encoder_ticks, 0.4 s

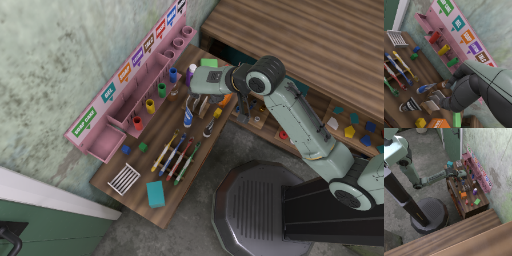R joints 36 -6 120 7 -76 -28, 461 -241 934, -2 -19 -98, 98 -19 2, 17, tips 20 29 149, 21 78 150, 8 52 90, -13 48 80. Torso joints 745. Camera 504 155 1654, -3 -37 -93, -99 -11 7
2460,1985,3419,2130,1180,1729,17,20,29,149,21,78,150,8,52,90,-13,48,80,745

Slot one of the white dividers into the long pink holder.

2433,1964,3400,2058,1248,1771,2,20,38,148,21,70,149,8,53,89,-13,48,79,745
